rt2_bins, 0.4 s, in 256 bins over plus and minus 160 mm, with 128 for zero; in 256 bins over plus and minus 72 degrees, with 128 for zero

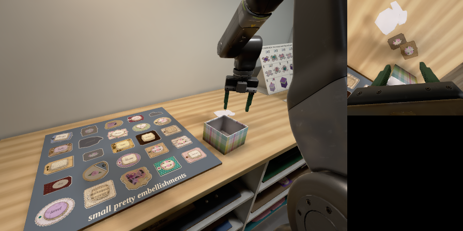R 492 -291 100, -1 1 -100, -69 -72 0, 72. Base. Camera 84 215 403, 77 -41 -49, -48 -88 -1

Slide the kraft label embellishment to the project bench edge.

0 128 115 76 128 127 133 89 128 128 128
